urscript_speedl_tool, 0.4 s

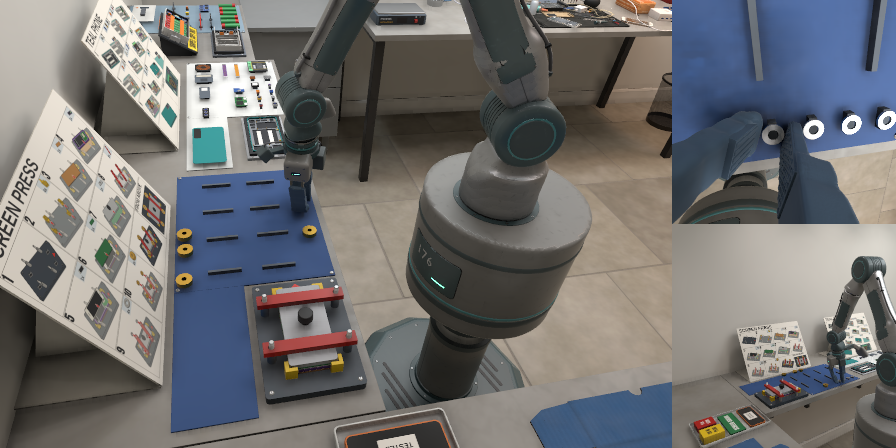R -29 645 855, 3 98 17, 13 -17 98, 20. Base. Camera 657, 4 64 77, 100 -6 0

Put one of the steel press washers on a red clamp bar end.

speedl(in_tool([0.001, 0.000, 0.002, 0.00, 0.00, 0.00]), a=5)
rq_move(222)
set_base([0.000, 0.000, 0.000])
